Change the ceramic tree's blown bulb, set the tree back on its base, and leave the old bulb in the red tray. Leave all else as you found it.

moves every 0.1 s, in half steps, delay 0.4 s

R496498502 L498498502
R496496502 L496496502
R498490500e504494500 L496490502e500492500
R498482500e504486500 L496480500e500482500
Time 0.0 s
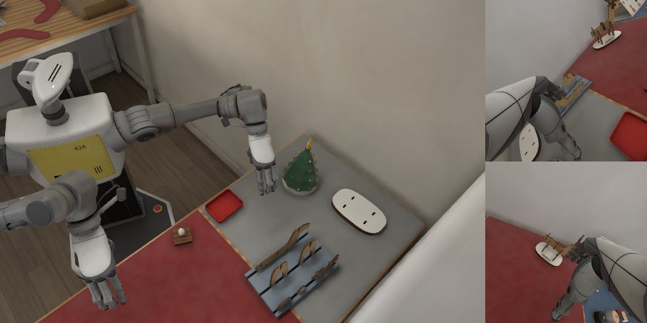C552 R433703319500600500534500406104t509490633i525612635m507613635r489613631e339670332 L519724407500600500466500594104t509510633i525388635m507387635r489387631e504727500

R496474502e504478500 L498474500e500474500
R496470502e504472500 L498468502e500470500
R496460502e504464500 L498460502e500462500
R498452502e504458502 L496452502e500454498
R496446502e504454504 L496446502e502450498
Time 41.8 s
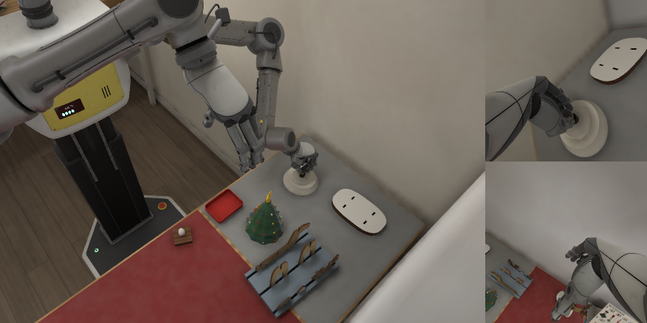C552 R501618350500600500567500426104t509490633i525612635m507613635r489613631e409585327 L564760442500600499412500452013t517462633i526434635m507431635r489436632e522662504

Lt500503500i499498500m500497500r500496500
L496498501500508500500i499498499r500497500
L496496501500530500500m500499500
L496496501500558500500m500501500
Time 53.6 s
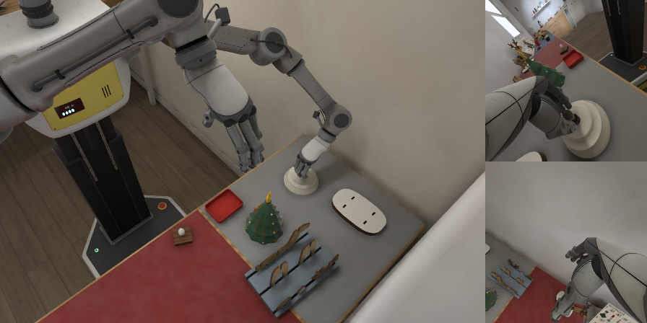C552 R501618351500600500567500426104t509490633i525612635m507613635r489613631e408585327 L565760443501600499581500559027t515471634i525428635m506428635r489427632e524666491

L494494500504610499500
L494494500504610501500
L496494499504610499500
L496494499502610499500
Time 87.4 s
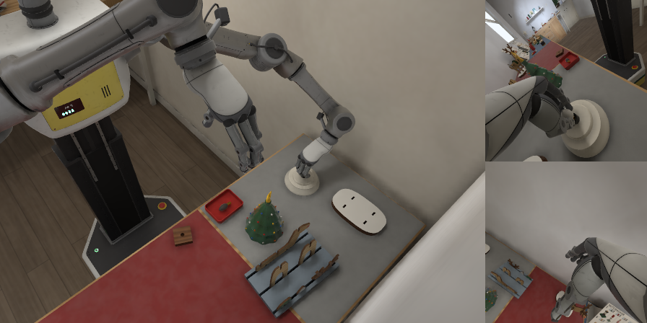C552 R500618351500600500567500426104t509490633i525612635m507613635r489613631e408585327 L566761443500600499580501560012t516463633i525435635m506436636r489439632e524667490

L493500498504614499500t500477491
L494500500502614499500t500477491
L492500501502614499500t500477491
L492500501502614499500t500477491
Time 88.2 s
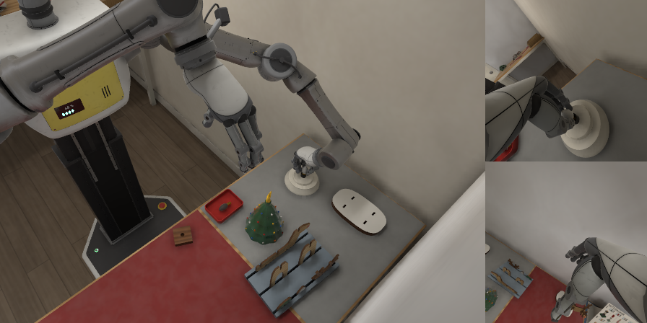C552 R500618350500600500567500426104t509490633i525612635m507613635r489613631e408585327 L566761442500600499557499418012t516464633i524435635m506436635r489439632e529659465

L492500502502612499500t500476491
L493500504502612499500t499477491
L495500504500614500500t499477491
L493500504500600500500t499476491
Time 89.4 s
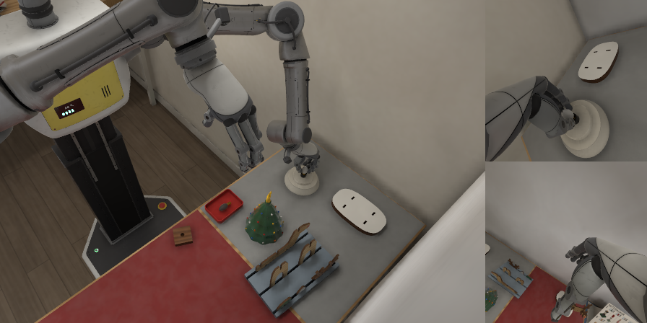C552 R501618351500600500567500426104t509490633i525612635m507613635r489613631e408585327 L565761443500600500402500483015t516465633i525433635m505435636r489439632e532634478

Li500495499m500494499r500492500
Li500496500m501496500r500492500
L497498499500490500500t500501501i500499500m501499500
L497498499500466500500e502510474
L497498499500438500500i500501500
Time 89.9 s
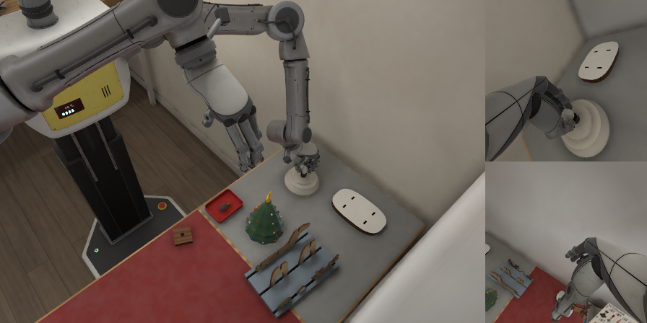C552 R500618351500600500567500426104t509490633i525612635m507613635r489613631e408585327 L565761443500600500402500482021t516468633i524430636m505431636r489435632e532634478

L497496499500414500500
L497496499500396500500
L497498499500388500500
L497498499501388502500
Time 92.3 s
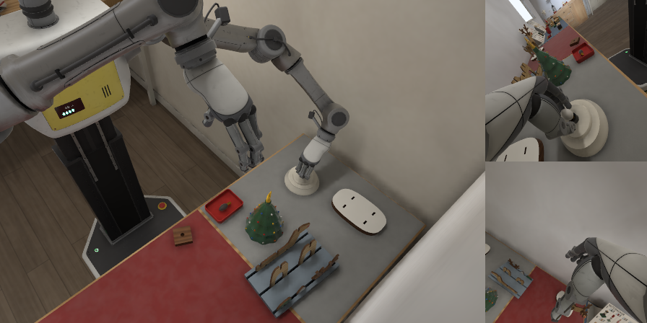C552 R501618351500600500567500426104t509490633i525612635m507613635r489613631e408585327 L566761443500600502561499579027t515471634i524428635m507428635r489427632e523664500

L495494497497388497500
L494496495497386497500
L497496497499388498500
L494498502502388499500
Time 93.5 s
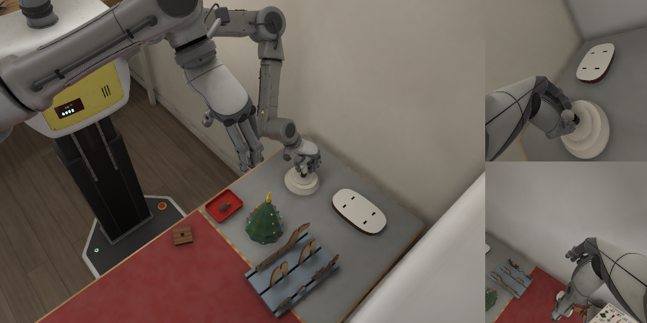C552 R500618351500600500567500426104t509490633i525612635m507613635r489613631e408585327 L566761443500600498402499481023t515469634i524429635m507430635r489429632e523655506

Lt501495500i500505500m500505500r500506500
Lm500505500r500506500
Lt500498500i500502500m500506500r500506500
Lt501492498i499504499m500502499
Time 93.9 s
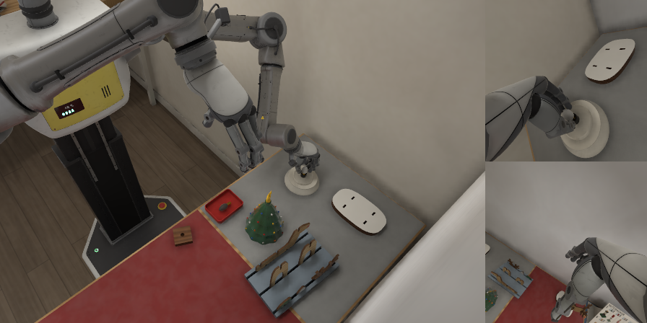C552 R501618351500600500567500426104t509490633i525612635m507613635r489613631e408585327 L565761442500600500406500466022t515468634i525430635m506430635r489429632e523657504

L497498499t502481494i499510497m500505497
Lt503475490i498513495m500506496
Lt502477491m500507497
Lt502475490i498514495m499508497
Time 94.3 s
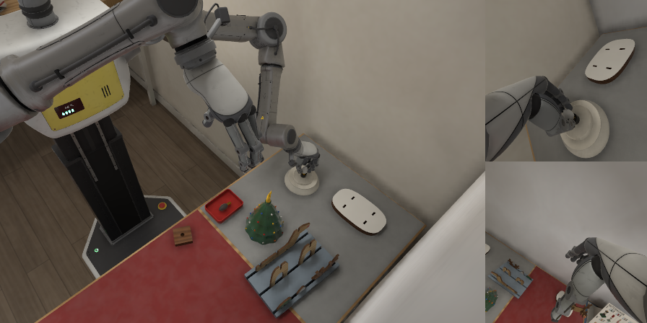C552 R500618351500600500567500426104t509490633i525612635m507613635r489613631e408585327 L565761442500600500406500467016t516466635i525433636m507434636r489435632e523657504

Lt502474489i498515494m499508496
Lt502474489
Lt502475490
Lt502475490
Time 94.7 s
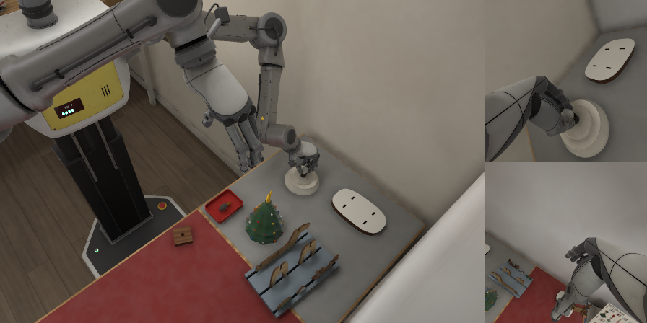C552 R500618351500600500567500426104t509490633i525612635m507613635r489613631e408585327 L565761442500600500406500467013t516463634i524434635m507434635r489439632e523657503

L498496501500510500500t502475490e503492497
L498498501500534500500t502475490
L500498500500560500500t502475490
L499500503500586500500t502475490
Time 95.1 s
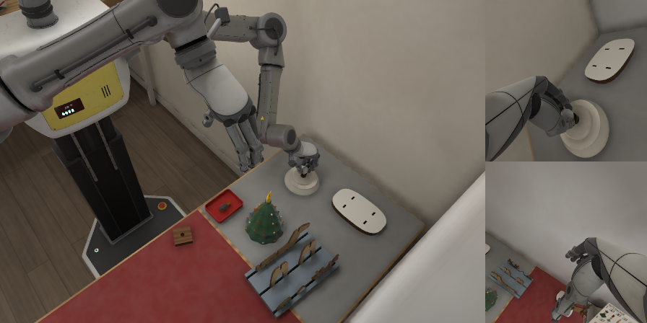C552 R500618351500600500567500426104t509490633i525612635m507613635r489613631e408585327 L565761442500600500406500467013t516463634i524434635m506435635r489439632e523657503

L501500502498604501500t502475490
L499500503498612501500t501475490e486476540
L499500503498612501500t501475490i499515495
L498500501500612500500t501475490
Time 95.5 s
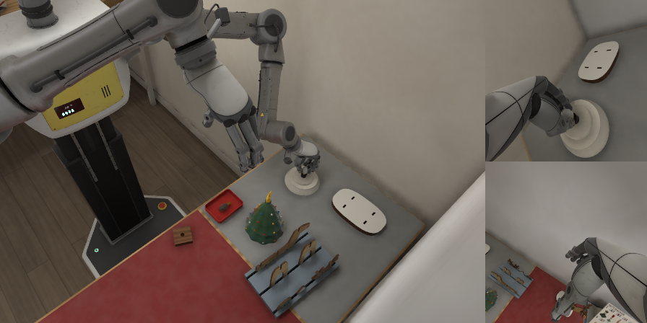C552 R500618350500600500567500426104t509490633i525612635m507613635r489613631e408585327 L566761442500600500401500488013t516463634i524434635m506435635r489439632e523654506

L497500505500612500500t501475490
L497500505500612500500t501475490
L497500505499612503500t501475490
L499500503499612503500t501476490
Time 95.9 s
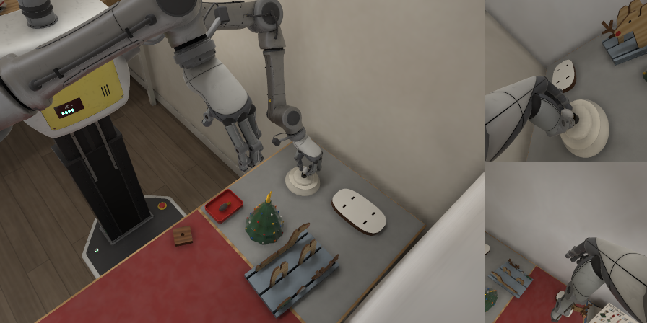C552 R500618351500600500567500426104t509490633i525612635m507613635r489613631e408585327 L566761442500600500420500559013t516463634i524434635m506435635r489439632e520649515

L498502501501612502500t501476490
L498502501502612499500t500476490
L496500501502610499500t500476490
L496500499503612501500t500477490i497516494
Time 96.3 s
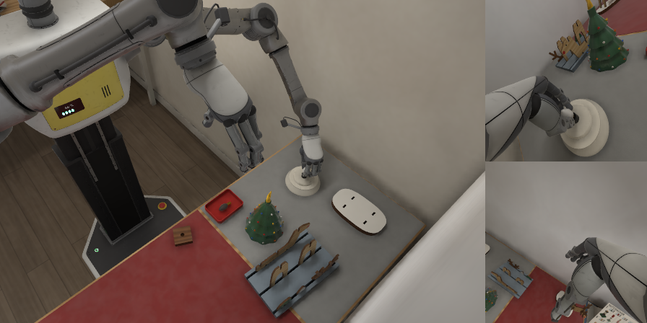C552 R500618351500600500567500426104t509490633i525612635m507613635r489613631e408585327 L566761442501600500486500599012t516462633i526434635m506434635r489439632e517658516

L496502499503612501500t500477491
L496502499504612501500t500476490m501508497
L493500498504612499500t500476490
L493500498504612499500t500476490
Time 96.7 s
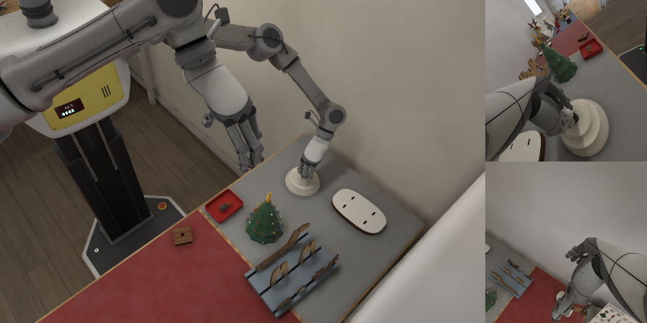C552 R500618350500600500567500426104t509490633i525612635m507613635r489613631e408585327 L567761442501600499560500580012t517462633i526434635m506434635r489439632e522667498

L494500500504612499500t500476490
L492500501504612499500t500476490
L492500501502612499500t500476490
L492500501502612499500t500476490
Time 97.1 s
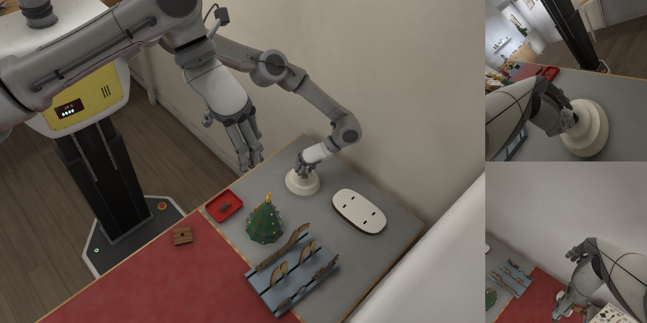C552 R500618350500600500567500426104t509490633i525612635m507613635r489613631e408585327 L567761442500600499599500513012t516462633i525434635m506434635r489439632e525671472

L492500501502612499500t500475490
L492500501502612499500t500475491m500507498
L492500502502610499500t500475491
L492500502502610499500t500475490e510446505
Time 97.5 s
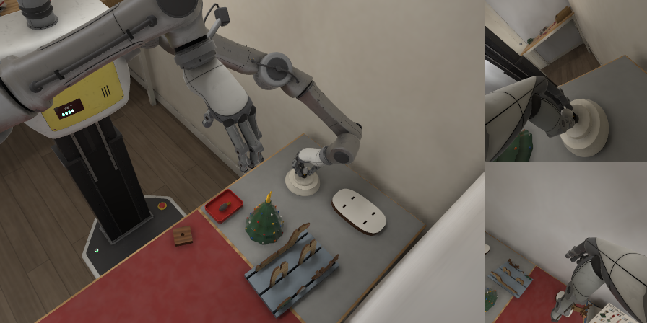C552 R500618350500600500567500426104t509490633i525612635m507613635r489613631e408585327 L567762442500600499585499447013t516463633i525434635m507435635r489439632e527664463

L492500502503606501500t500475490
L492500502501594502500t500475490
L492500502500582500500t500475490
L493500504500568500500t500475490
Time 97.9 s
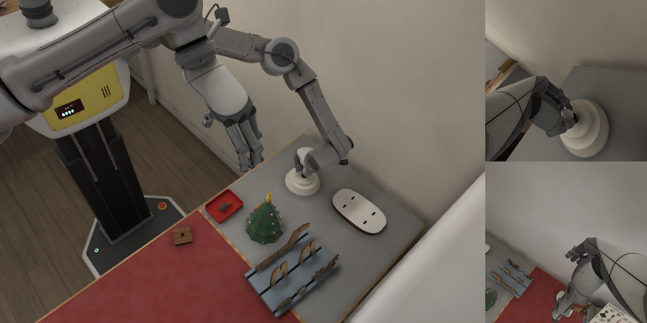C552 R500618350500600500567500426104t509490633i525612635m507613635r489613631e408585327 L566762441501600500511500401013t516463634i525434635m507435635r489439632e531652465

L493500504500558500500t500475490
L493500504500548500500t500475490
L494500502500542500500t500475490
L494500502500538500500t500476490
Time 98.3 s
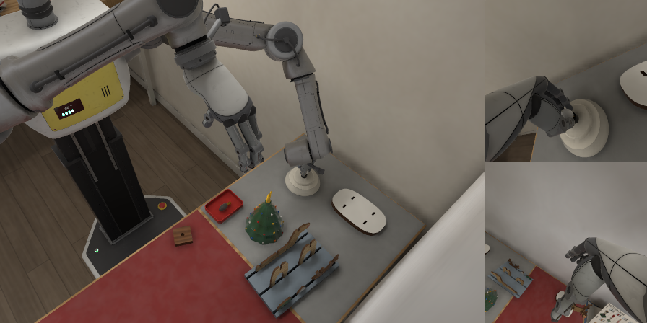C552 R500618350500600500567500426104t509490633i525612635m507613635r489613631e408585327 L566762442500600500452500412013t516463634i525434635m507435635r489439632e532642468

L494500502500534500500t499476490
L494500502500530500500t499476490
L496500501500530500500t499476491
L496500501500530500500t499477491e500496500
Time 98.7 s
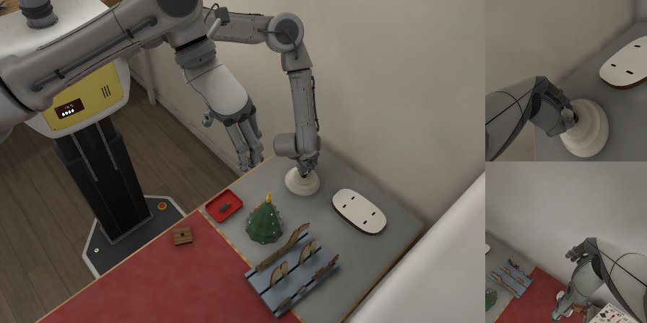C552 R500618351500600500567500426104t509490633i525612635m507613635r489613631e408585327 L566762442500600500422500438012t516463633i525434635m507435635r489439632e533638472

L496500501498528501500t499477491
L496500501498526501500t499477491
L496500501500522500500t499477491m500507497
Lt499477491
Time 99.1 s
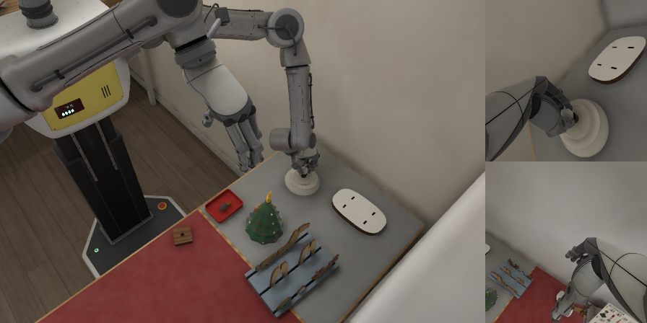C552 R500618351500600500567500426104t509490633i525612635m507613635r489613631e408585327 L566762442500600501408500460012t516462633i525434635m506435635r489439632e533637475

Lt499477491
Lt499477491
Lt499477491
Lt499486495i499510496m500504498
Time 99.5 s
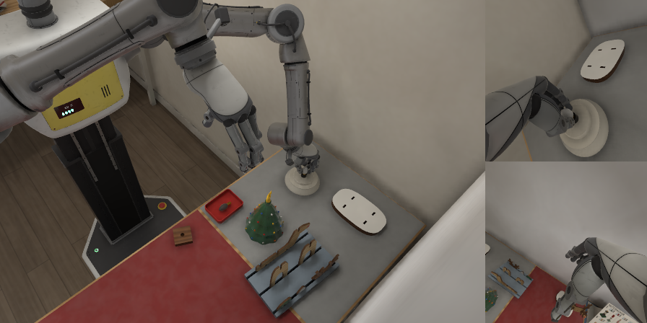C552 R500618351500600500567500426104t509490633i525612635m507613635r489613631e408585327 L565762442500600500403500477012t517462633i525433635m506435635r489439632e532635476

L496496501t500498500i500502500m500501500
L496490501t500501500i500499500m500499500r500499500
L497478499
L497466499
L495458497r500499500
L492456496500502500500t500502500i500497500m500498500r500497500
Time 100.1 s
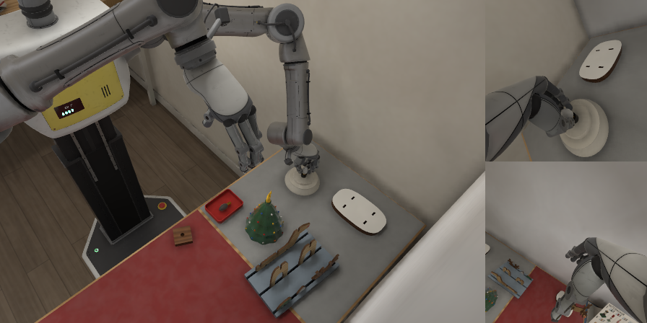C552 R501618351500600500567500426104t509490633i525612635m507613635r489613631e408585327 L565761442500600500402500479015t516464634i525432636m506434635r489439632e532634476

L489458491t499508500i500493500m500493500r500491500
L484454482500506500500t499505500i500497500m501496500
L473444467500512500500t499506500i500496500m501495500r500491500
L461432451500516500500t499503501
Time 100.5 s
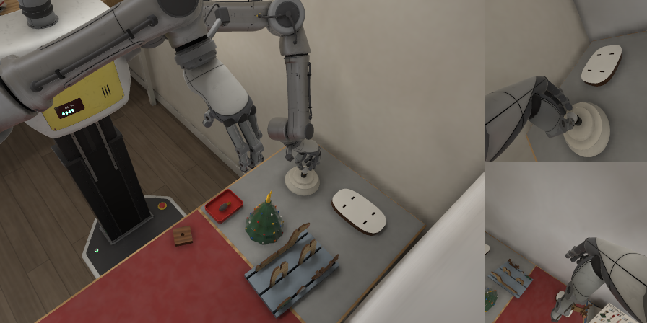C552 R500618351500600500567500426104t509490633i525612635m507613635r489613631e408585327 L565755442500600500402500479015t516464633i525432635m506433635r489437632e532630479

L454424441500520500500t499506501i500494500m500495500r500494500e496456493
L448420435500520500500t499503500i500497500m500498500r500497500e495450485
L448418435500520500500t499505500i500495500m500495500r500495500
L447422433501522502500t500502500i500499500m500498500r500498499
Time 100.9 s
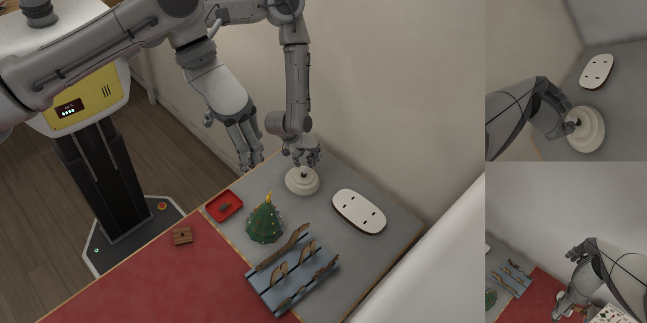C552 R501618351500600500567500426104t509490633i525612635m507613635r489613631e408585327 L562745437500600500401500485028t515471633i525426635m507427635r489427632e532624482

L443432428501522502500t499504500i500496500m500495500r500496499
L440446423500518500500t500502500i500498500m500498500r500498500
L435464416500514500500t499504500i500497500m500497500r500497500
L432482412501512502500t500502500i500499500e502498415
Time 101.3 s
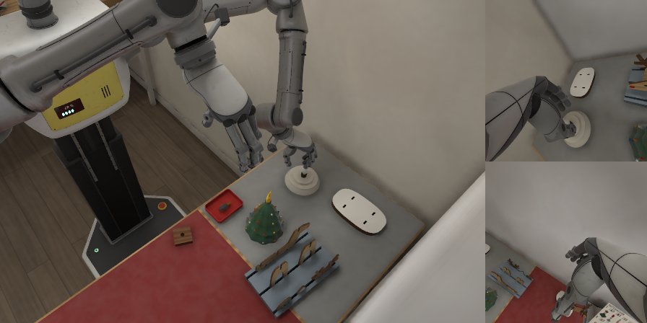C552 R500618350500600500567500426104t509490633i525612635m507613635r489613631e408585327 L552729424501600500400501499039t514477634i525421635m507422635r489421632e530614481

L432494412501510502500t500502500i500499500m500498500r500498500e501504405
L440498423500506500500t500502500i500499500m500498500r500498500e497510413
L453500444500504500500e498512434
L470500465500504500500e497510459
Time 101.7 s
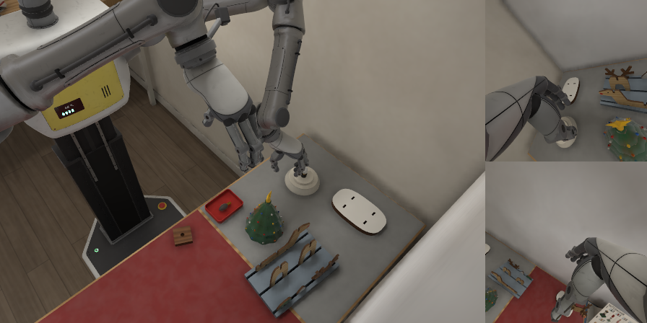C552 R500618351500600500567500426104t509490633i525612635m507613635r489613631e408585327 L540719408500600500401500512046t514480634i525418635m507418635r489418631e530608473

L485498486e497504478
hold
L496498501498500501500
hold
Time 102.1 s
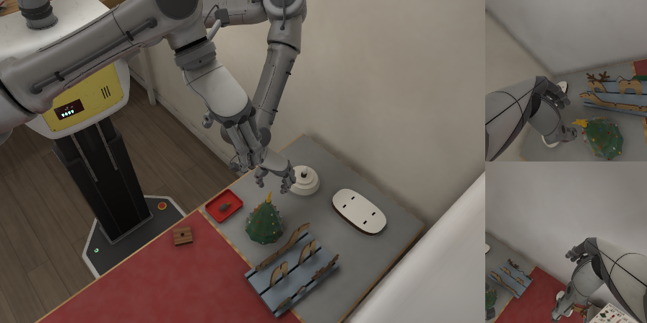C552 R500618350500600500567500426104t509490633i525612635m507613635r489613631e409585327 L529719393500600501401500516049t513482634i525417635m507416635r489416631e530610456

hold
L497512499t500498500i500502500m500503500r500503500
L496526499t500495500m500501500r500505500
L494534502t500498500i500501500m500501500r500501500
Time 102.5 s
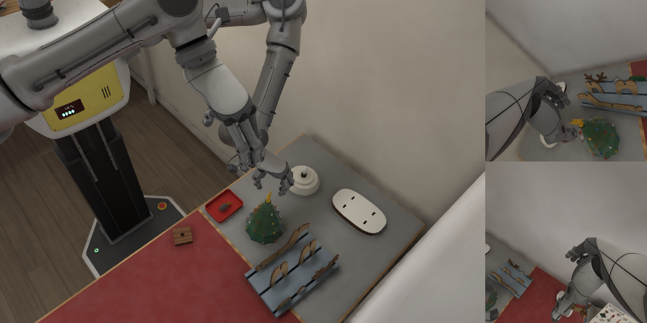C552 R501618351500600500567500426104t509490633i525612635m507613635r489613631e409585327 L528719393500600500401500517050t513482634i525417635m507416635r489416631e529610454

L494534502t501497500i500503500m500503500r500502500
L496538501t501496500i500505500m500505500r500504500
L496540501m500505500
L496540501t501496500i500505500m500505500r500505500
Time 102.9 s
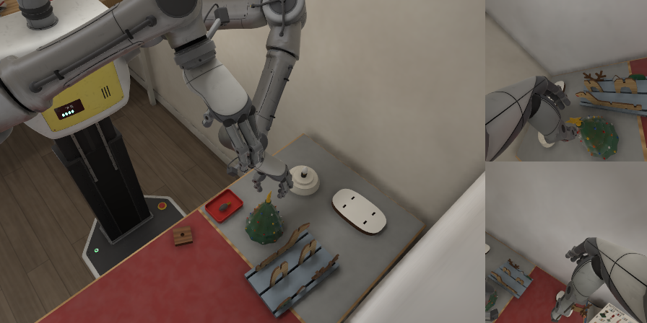C552 R500618351500600500567500426104t509490633i525612635m507613635r489613631e408585327 L528723392500600500401500517045t514479634i525418635m507418635r489419631e529612453

L496536499t501496500i500504500m500505500r500505500
L496530501t501496500i500505500m500505500r500505500
L496524499t501496500i500504500m500504500
L496514501t500495499m500501500
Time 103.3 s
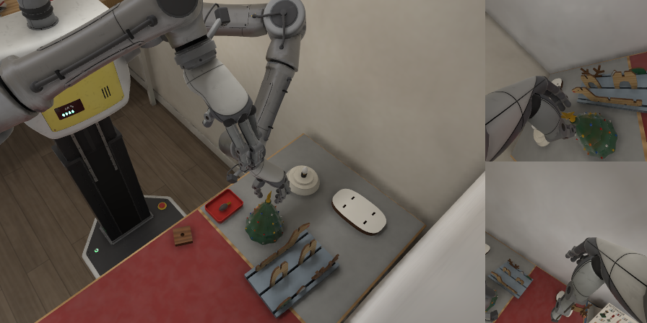C552 R501618351500600500567500426104t509490633i525612635m507613635r489613631e409585327 L528730392500600500401500517037t514476634i525423635m507422635r489422631e530618450

Lt501487497i499507498m500504499
Lt500501500i499500500m499500500
Lt500497500i500502500m500502500r500504500
Lt500490497i500505499m500503499r500506500
